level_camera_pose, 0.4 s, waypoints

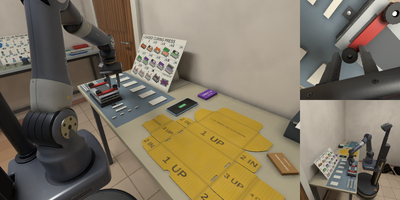R -221 361 783, 0 100 0, -99 0 -11, 37. Base. Camera 445, -4 51 86, 100 7 0
R445590446500600500401500489037 B500500500

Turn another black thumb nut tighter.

R444586446500600500419500442037
